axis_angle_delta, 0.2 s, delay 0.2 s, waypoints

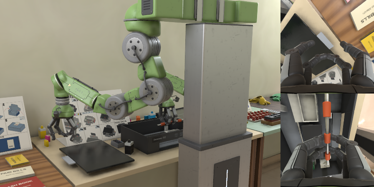R 408 -206 118, -14 -4 -99, -99 -1 14, 8, tips 18 -11 145, 18 12 145, -18 8 143, -18 -8 143. L 423 385 144, 0 0 -100, 66 75 0, 66, tips 18 41 146, 18 -41 146, -18 -5 139, -18 5 139. Base. Camera -845 832 567, 82 -55 -17, -56 -83 0

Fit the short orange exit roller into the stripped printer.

right position: -1.5 3.3 -2.4; rotation: 0.66 0.13 -0.74 3.4; gripper: 0.0; thumb: 0.0 1.9 -1.0; index: 0.0 -2.8 -1.4; middle: 0.0 -2.1 -1.1; ring: 0.0 2.2 -1.2
left position: 0.0 0.0 0.0; gripper: 6.6; thumb: 0.0 0.0 0.0; index: 0.0 0.0 0.0; middle: 0.0 2.0 -1.3; ring: 0.0 -2.0 -1.3
base: -0.1 0.1 0.0
